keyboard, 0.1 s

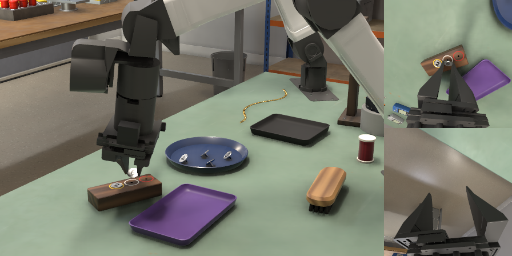R -39 329 1470, 2 100 -2, 7 -2 -100, 75. L -94 400 923, -13 99 9, 99 14 -9, 17. Camera 448, 0 34 94, 100 1 0

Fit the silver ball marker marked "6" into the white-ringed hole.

L> s1 x10
